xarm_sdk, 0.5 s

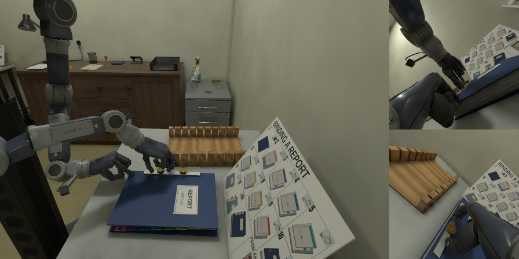R 425 -37 61, 7 0 -100, 99 11 7, 42, tips 15 18 124, 24 76 126, 7 75 125, -10 40 66, -21 39 60. L 323 -42 41, 81 9 -57, -57 -8 -82, 0, tips 21 -44 80, 17 -48 124, 6 -43 74, -10 -40 66, -22 -39 60. Base. Camera 519 -672 561, 4 88 -48, 100 -4 1
right.set_servo_cartesian([425.5, -36.6, 61.5, 176.2, 0.4, 96.2])
right.set_gripper_position(375)
right.move_thumb(14.5, 18.1, 124.0)
right.move_index(23.7, 75.6, 125.6)
right.move_middle(6.7, 75.4, 125.3)
right.move_ring(-9.8, 40.4, 65.8)
right.move_little(-21.0, 39.3, 59.7)
left.set_servo_cartesian([323.3, -41.6, 41.5, -125.1, -0.8, -83.2])
left.set_gripper_position(0)
left.move_thumb(21.4, -43.8, 80.3)
left.move_index(17.2, -47.6, 124.4)
left.move_middle(6.4, -43.3, 74.4)
left.move_ring(-10.1, -39.8, 66.4)
left.move_little(-22.3, -38.7, 59.8)
base.move(0.0, 0.0, 0.0)

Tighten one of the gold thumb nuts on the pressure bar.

right.set_servo_cartesian([427.0, -37.9, 61.6, 173.6, -0.1, 132.3])
right.set_gripper_position(367)
right.move_thumb(14.5, 18.7, 124.0)
right.move_index(23.6, 74.5, 125.7)
right.move_middle(6.7, 74.4, 125.3)
right.move_ring(-9.9, 40.4, 65.7)
right.move_little(-20.7, 39.4, 59.7)
left.set_servo_cartesian([324.6, -38.9, 33.8, -126.0, -0.2, -83.1])
left.move_thumb(21.4, -43.9, 80.0)
left.move_index(21.2, -29.9, 116.4)
left.move_middle(6.4, -43.3, 74.3)
left.move_ring(-10.1, -39.8, 66.3)
left.move_little(-22.2, -38.8, 59.7)
base.move(0.0, -0.1, 0.0)
